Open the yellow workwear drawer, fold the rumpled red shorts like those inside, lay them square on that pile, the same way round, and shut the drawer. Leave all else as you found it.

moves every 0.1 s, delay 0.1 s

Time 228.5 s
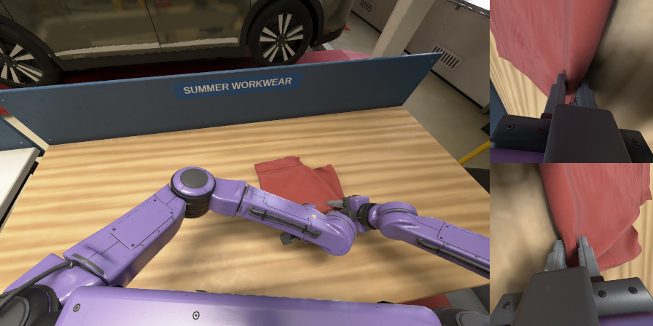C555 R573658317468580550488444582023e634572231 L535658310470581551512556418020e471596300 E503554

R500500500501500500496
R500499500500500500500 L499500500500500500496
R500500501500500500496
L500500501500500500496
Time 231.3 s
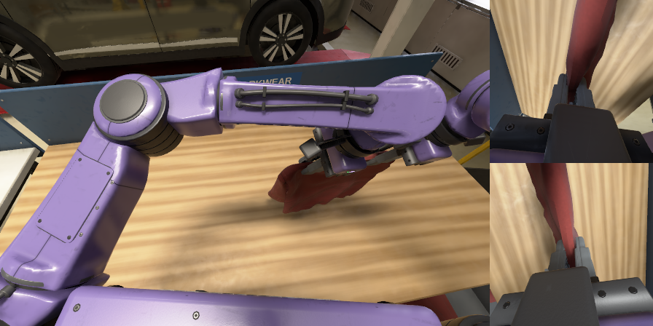C555 R573591316472592525486470594015e634569238 L535591310474593525514529405015e465544301 E503554

R506499454 L506499455500500500500e511487488
R503501475 L503500476
hold
hold
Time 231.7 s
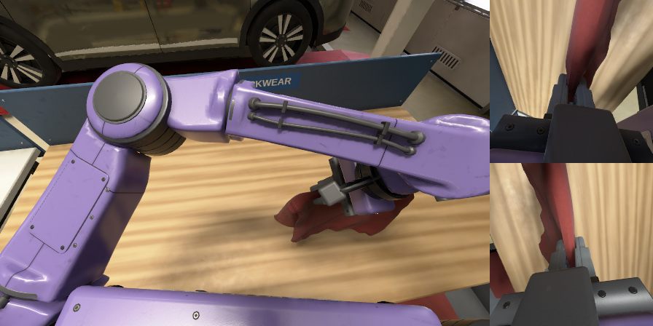C555 R575590300472592526486470594015e632567220 L537590294474593526514530406015e469539298 E503554

hold
hold
hold
hold
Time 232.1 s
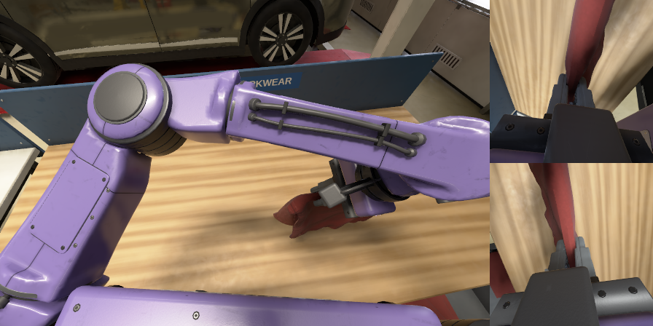C555 R575590300472593525486471594015e632567218 L537591294474593525514529405015e469539297 E503554

hold
hold
hold
L500499499
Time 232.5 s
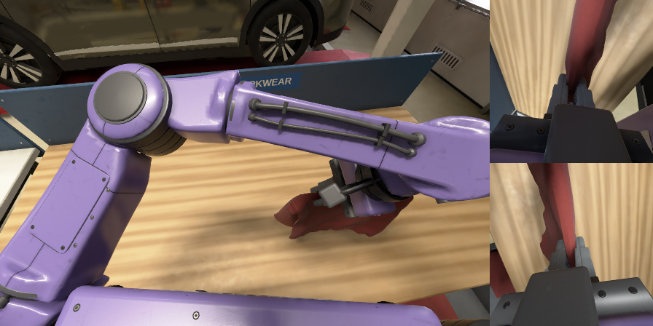C555 R575590300472593525486470594015e632567218 L537591294474593525514529405015e469539297 E503554

hold
hold
hold
hold
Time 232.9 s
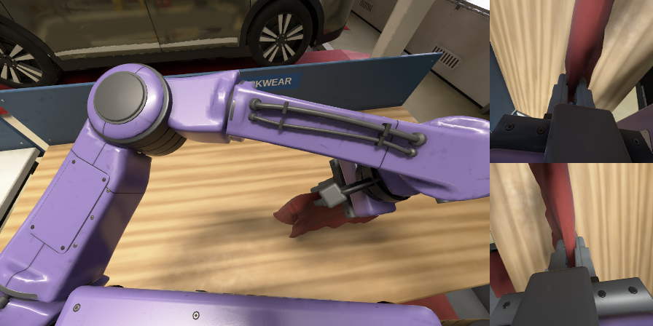C555 R575590300472593525486470594015e632567218 L537590294474593525514530406015e469539297 E503554

hold
hold
hold
hold
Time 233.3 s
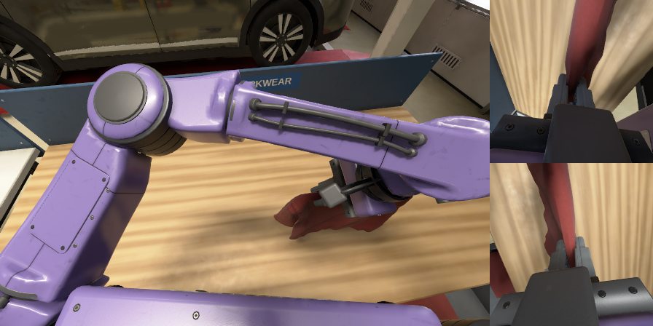C555 R575590300472593525486470594015e632567218 L537590294474593525514530406015e469539297 E503554

hold
hold
hold
hold
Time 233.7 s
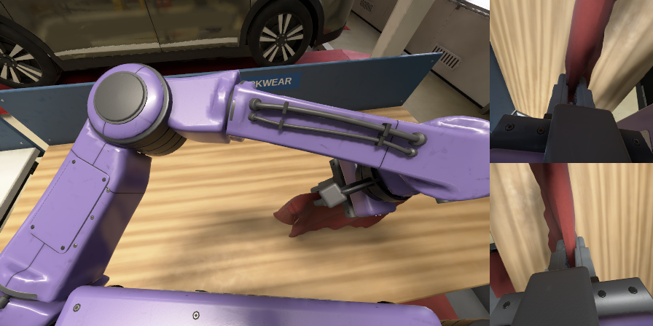C555 R575590300472593525486470594015e632567218 L537590294474593525514530405015e469539297 E503554

hold
hold
hold
hold
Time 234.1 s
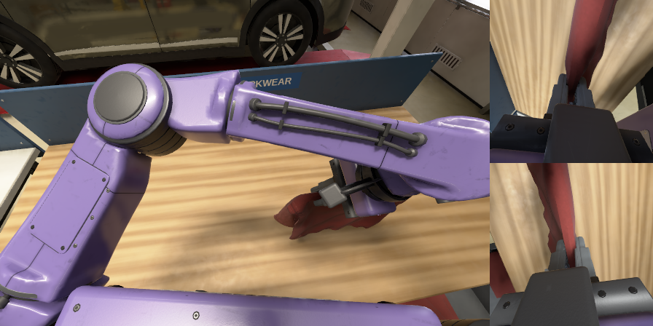C555 R575590300472593525486470594015e632567218 L537590294474593525514530406015e469539297 E503554

hold
hold
hold
hold
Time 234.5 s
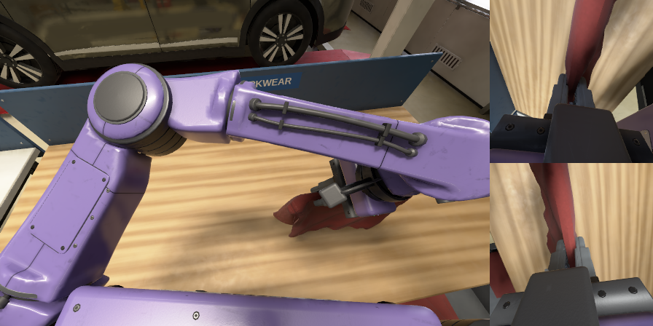C555 R575590300472593525486470594015e632567218 L537590294474593525514530406015e469539297 E503554

hold
hold
hold
hold
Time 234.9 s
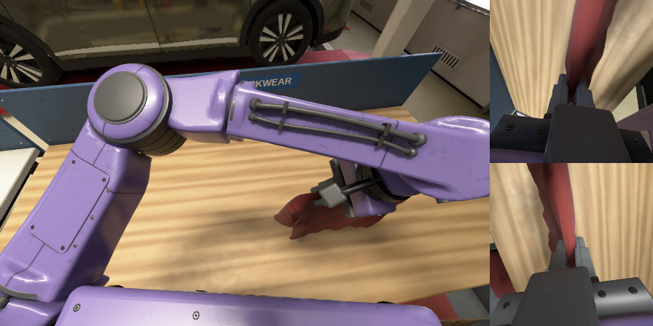C555 R575590300472593525486470594015e632567218 L537590294474593525514530406015e469539297 E503554

hold
hold
hold
hold
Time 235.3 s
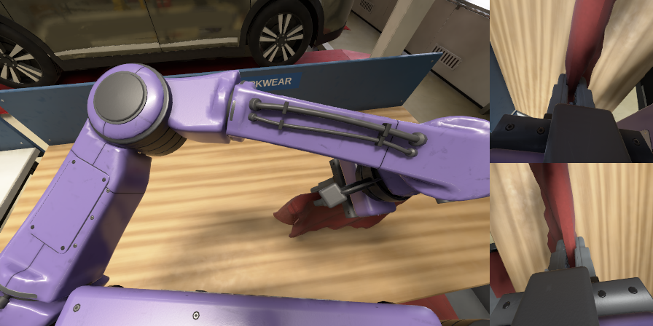C555 R575590300472593525486470594015e632567218 L537590294474593525514530406015e469539297 E503554

hold
hold
hold
hold
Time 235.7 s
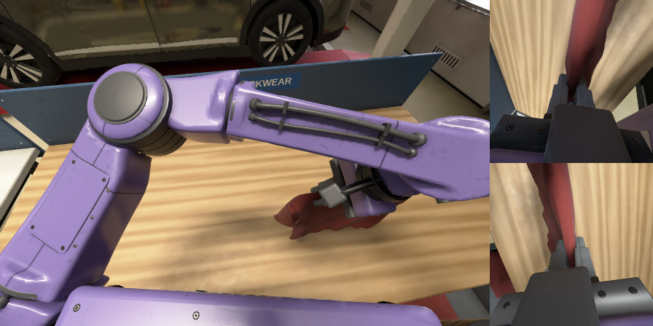C555 R575590300472593525486470594015e632567218 L537590294474593525514530406015e469539297 E503554

hold
E506500
E525498
E554496
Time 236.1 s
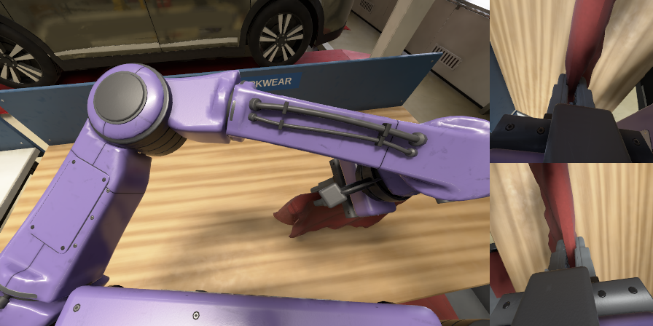C555 R575590300472593525486470594015e632567218 L537590294474593525514530405015e469539297 E503554

E587494
E617492
E641491
E658489
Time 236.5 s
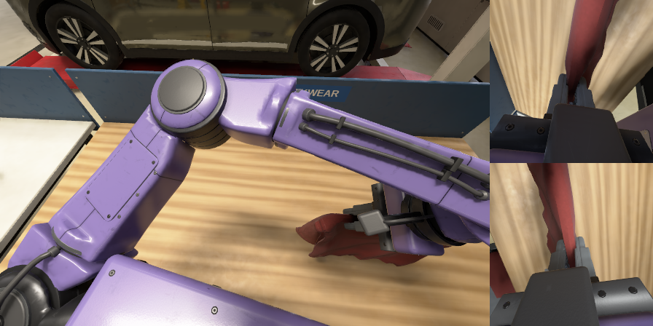C554 R592591275480593532513470595015e623567180 L554591280482593532486530405015e489540303 E520553

E664489
E661489
E647490
E625491
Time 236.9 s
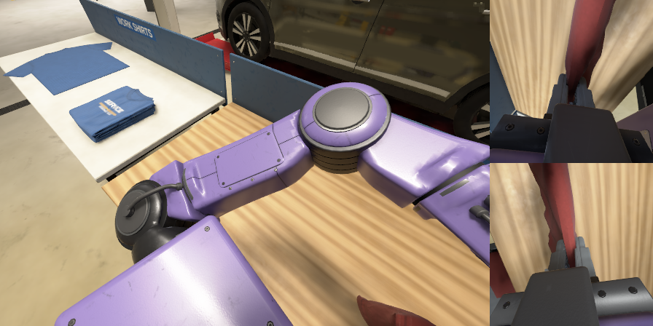C551 R599592209504593538568470567015e566568115 L572592236505593536431530433015e535541293 E557551

E595493
E560496
hold
hold
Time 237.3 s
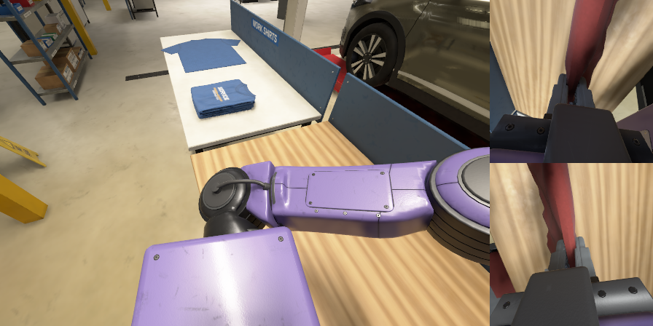C549 R579592166520593532591470530015e509569097 L567592203521593530409530470015e559541271 E583549

hold
hold
hold
hold
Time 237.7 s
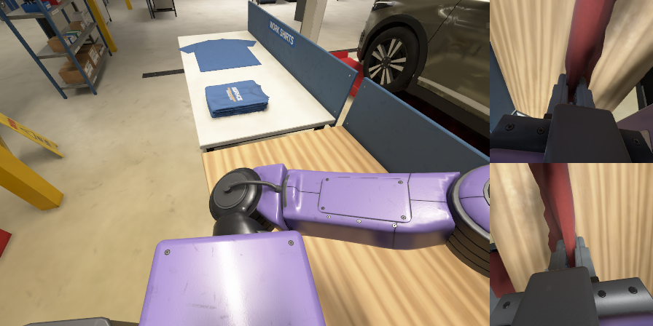C549 R577592163521593531592470526015e503569097 L566592200522593529408530474015e561541268 E586549

hold
E497500
E481502
E454505
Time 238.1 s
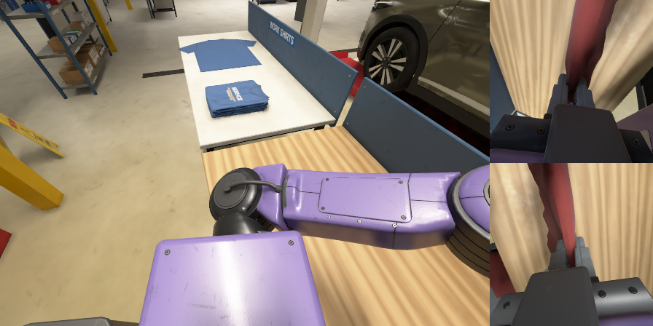C549 R577592163521593531592470526015e503569097 L566592200522593529408530474015e561541268 E586549

E420509
E388513
E363516
E347518
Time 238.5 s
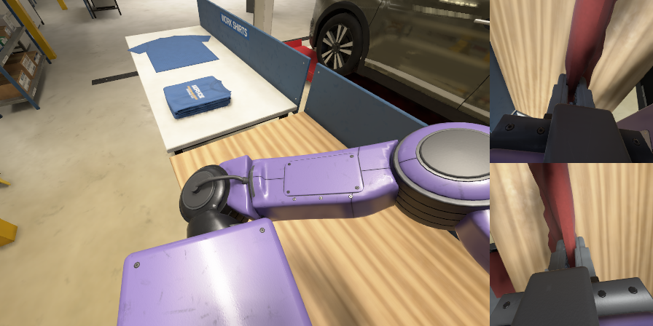C551 R591592186512593536582470549015e537568102 L571592219514593533418530452015e549541283 E571550

E342519
E348518
E365516
E391512
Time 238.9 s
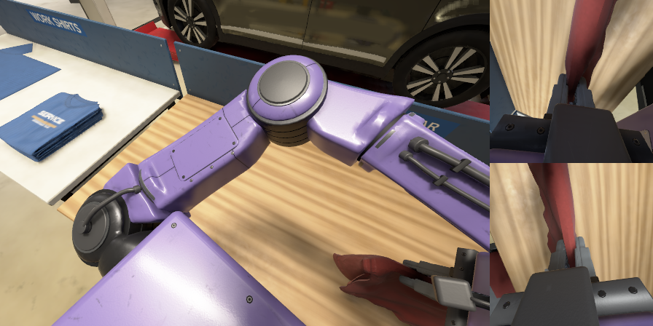C555 R600590250489593536537470588015e606567151 L564590265491593535462530412015e508539303 E535555

R499499500 E426508
hold
hold
hold
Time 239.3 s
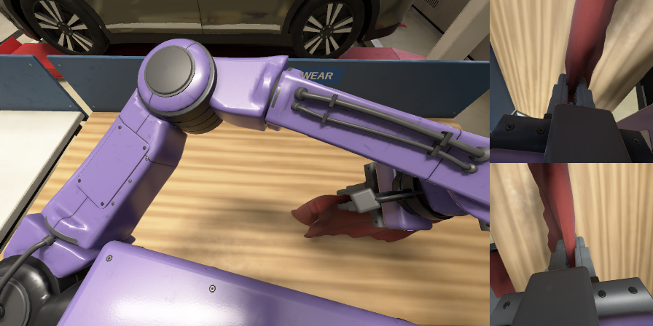C557 R586589287476593529502470595015e628566197 L547590287479593529498530404015e481539302 E513557

hold
hold
hold
hold
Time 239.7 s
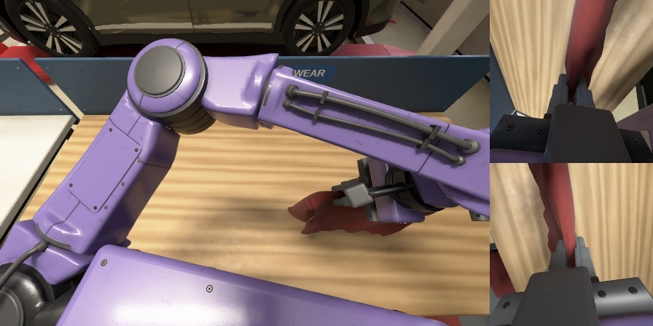C558 R585589288476593529500470595015e629566199 L546589288478593529500530404015e479538302 E512557

B499500500
B494500500
B485500500
B474500500
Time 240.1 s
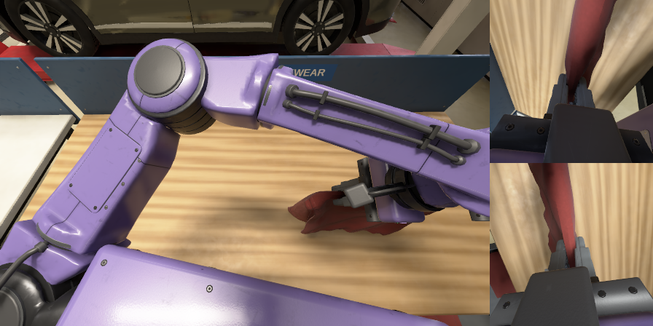C558 R585590288476593528500471596015e629566199 L546590288478593529500529404015e479538302 E512557

B464500500
B455500500
B448500500
B441500500
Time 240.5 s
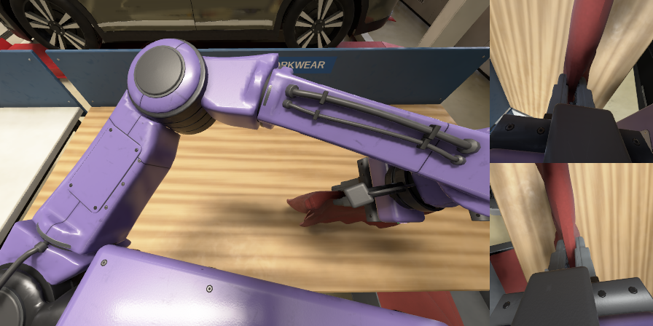C558 R585589288476593529500470596015e629566202 L546590288478593529500529404015e480538304 E512557

B435500500
B431500500
B428500500
B427500500
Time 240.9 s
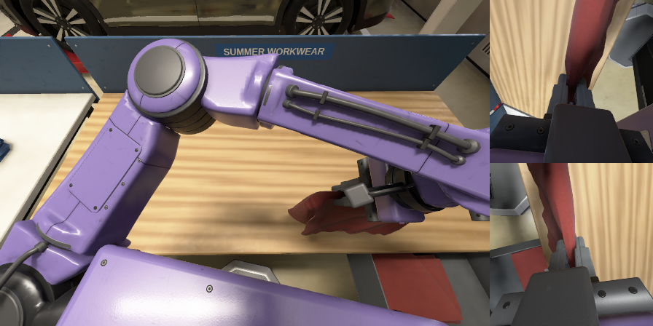C558 R585589288476593529500470596015e630566203 L546590288478593529500529404015e480538305 E512557

B427500500
B428500500
B431500500
B436500500
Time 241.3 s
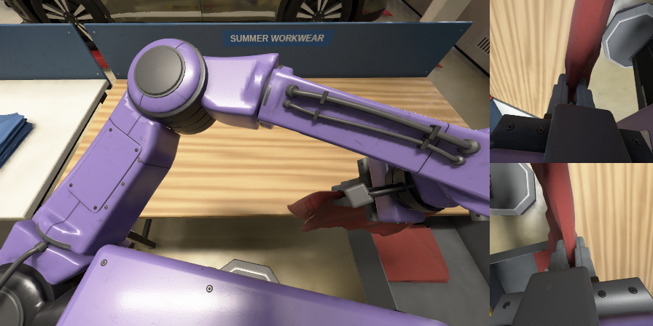C558 R585589288476593529500470595015e630566203 L546589288478593529500530404015e480538305 E512557

B442500500
B448500500
B456500500
B465500500
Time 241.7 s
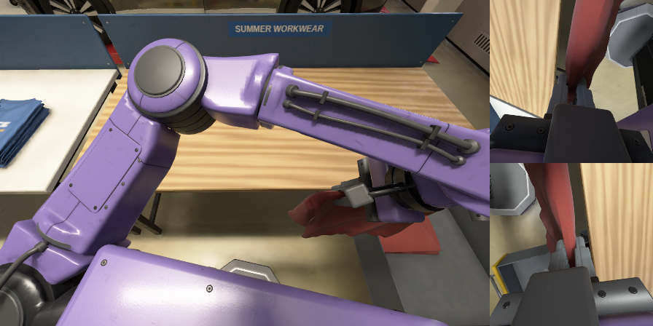C557 R585589289476593529500470595015e630566202 L546589288478593529500530405015e480538305 E512557

B475500500
B484500500
hold
hold
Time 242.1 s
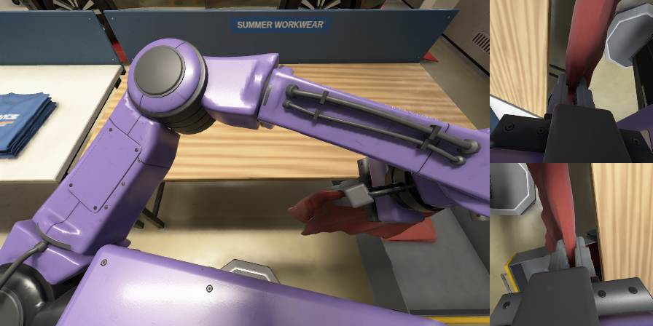C557 R585589289476593529500470595015e629566201 L546589288478593529500530405015e480539303 E512557

hold
hold
hold
hold
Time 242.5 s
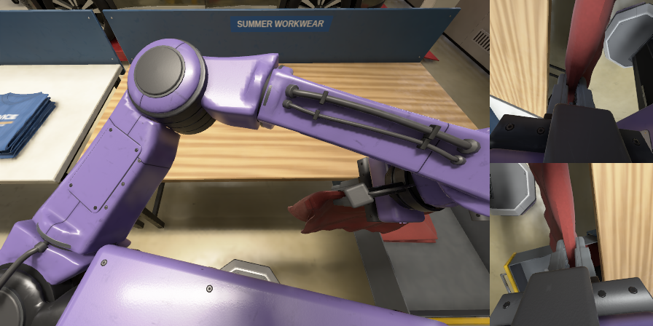C558 R585589288476593529500470596015e629566199 L546590288478593529500529404015e479538301 E512557

hold
hold
hold
hold
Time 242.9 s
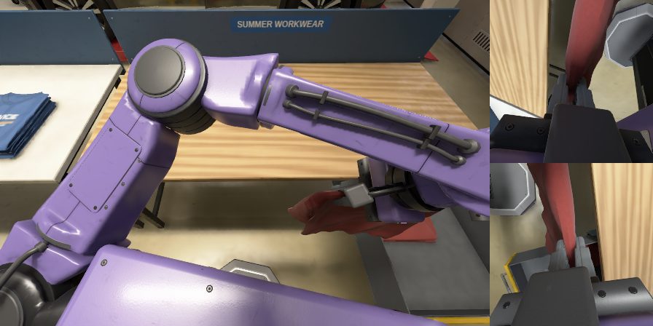C558 R585589288476593529500470596015e629566199 L546590288478593529500530404015e479538302 E512557

R499499500 B500500499
R498499501 L498499500
B500500497
R499500501 L498500501500499500500 B500500496
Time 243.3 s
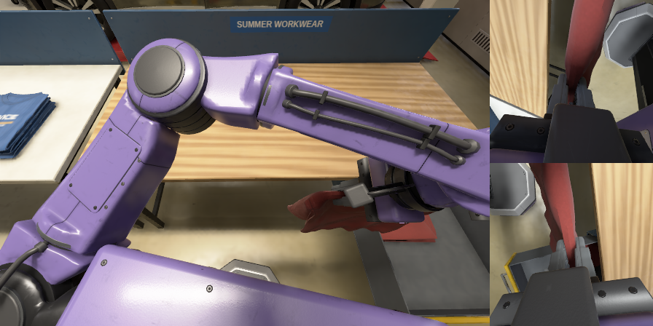C558 R584589289476593529500470595015e629566200 L546589288478593529500530404015e479538302 E512557

R499500501500499500500 L499500501 B500500494
R498500501 L499500501 B500500494
R498499502 L498499501500499500500 B500500493
R497499504500499500500 L497499502 B500500492
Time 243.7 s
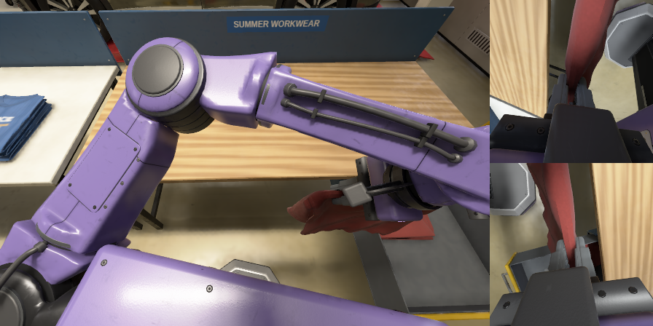C558 R584589289475593529499470596015e629566201 L546590289478593529501530404015e479538302 E512557

R496499505500498500500 L495499502500498500500 B500500491
R495500505 L495500502 B500500491
R495500505500498500500 L495500503500498500500 B500500490
R494500506500498500500 L495500503500498500500 B500500489
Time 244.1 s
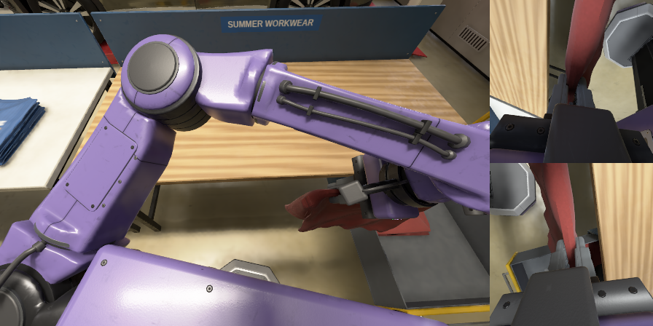C558 R583589291475593528498471596015e630566204 L544590289478593528502529404015e478538302 E512557

R494499506500498500500 L494499504500498500500 B500500487
R494499507500498500500 L494499504500497500500 B500500487
R493499507501497500500 L493499504 B500500486
R492500508501497500500 L492500504500497500500 B500500485
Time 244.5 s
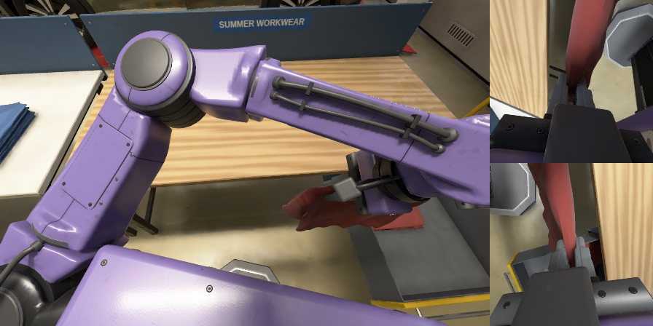C558 R581589293474593527495471595015e631566208 L542589291477593527505529405015e476537303 E512557

R491500509500497500500 L491500504500497500500 B500500484
R491499509500497500500 L491500505500496500500 B500500484
R491499510500496500500 L491499505500496501500e493500504 B500500483
R490499510500496500500 L490499505500496501500e493500504 B500500482
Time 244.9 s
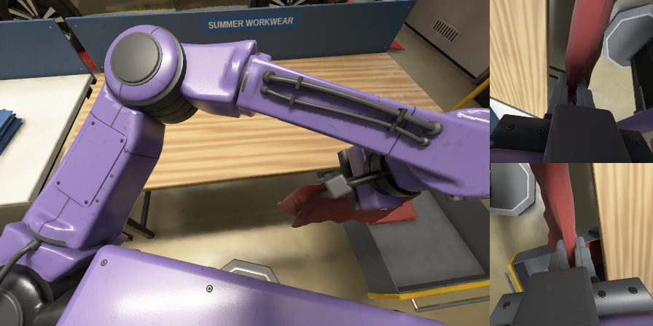C558 R578589296473593526491470595015e633567214 L539590293476593526509529405015e473536304 E512557

R489500510500496500500 L490499505500496500500e492499504 B500500481
R488500510500496500500 L490499505500496500500 B500500481
R488499511501496500500 L489500506500496500500 B500500480
R487499512501496500500 L488500505500496500500 B500500479
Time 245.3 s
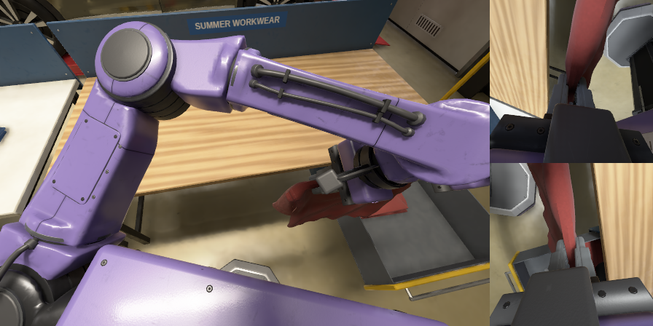C558 R574590300472593525486471595015e633568221 L536589294474593525514529405015e470536306 E512557

R487499512501496500500 L488500506500496500500 B500500478
R486500512500496500500 L487499505500495500500 B500500478
R486499512500495500500 L487499506500495501500 B500500478
R485499512500495500500 L486499506500495500500 B500500477
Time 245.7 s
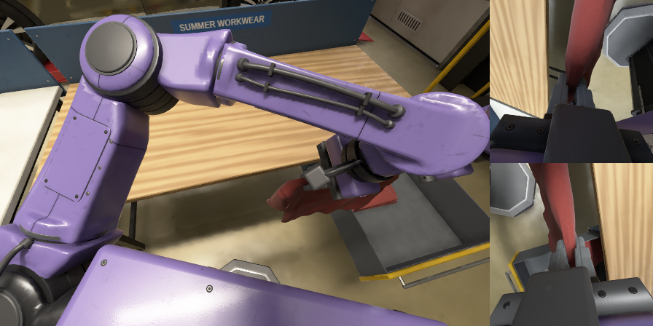C558 R570589304471593524482470594015e633568228 L532590296473593524518529406015e467535307 E512557

R484499512500495500500 L486499506500495500500e488499504 B500500476
R484500512500495501500 L485500505500495500500e487500505 B500500476
R483499512500495501500 L485500505500494501500e487499504 B500500476
R483499512501495500500 L484500505500494501500 B500500475
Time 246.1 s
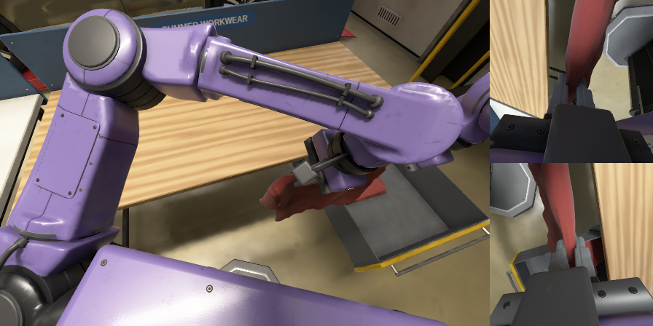C558 R564589309469593521475471592015e632569238 L527590299472593522524529408015e461534308 E512557

R482499512501494500500e493504527 L485499505500494500500 B500500474
R481500512501494500500 L484499504500495500500 B500500474
R481500512500494500500 L484499504500494500500 B500500474
R480499512500494500500 L483499504500494500500 B500500474
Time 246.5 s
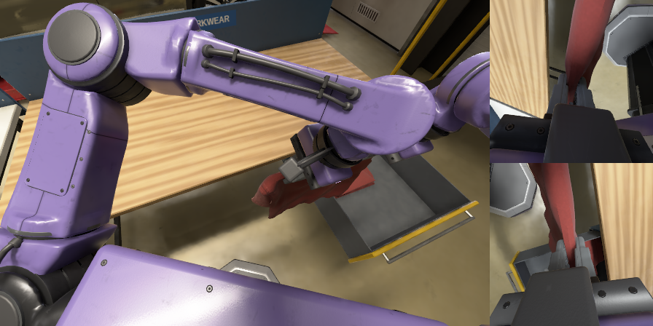C558 R558589313468593519469470590015e630570247 L521589300470593520531529409015e456533309 E512557

R480499511500494500500 L483499505500494500500 B500500474
R479499511500494500500 L482499504500494500500 B500500474
R479499510500494500500 L482500503500494501500e484499502 B500500473
R479499511501494500500 L482500503500494501500 B500500473
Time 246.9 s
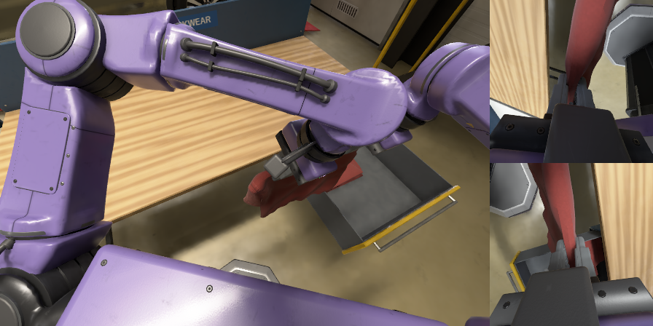C558 R551589317466593517462471588015e627570256 L515589302469593518538529412015e450531309 E512557

R479500510501494501500e488503522 L483500503500494501500 B500500473
R479500510500494501500e486504522 L483499503500494500500 B500500473
R478500509500494500500e486504522 L482499502500494500500 B500500473
R478499509500494500500 L482499502500494500500 B500500473
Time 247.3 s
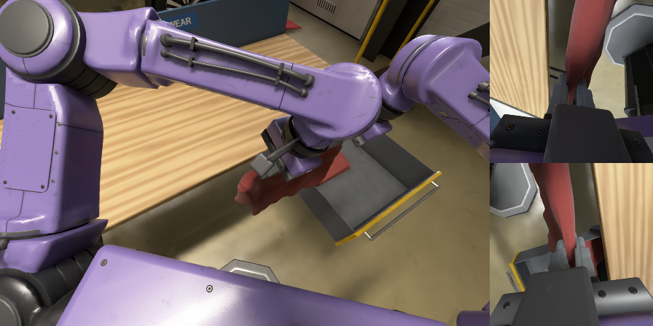C558 R543589321465593514456470585015e622571264 L509589303467593515544529415015e445531310 E512557

R477499509501494500500 L481500501500494500500 B500500473
R477499508500494500500 L481499501500493500500 B500500473
R477499508500494500500 L482499501500494500500 B500500473
R477499507500494500500 L482499501500494501500e483499498 B500500474
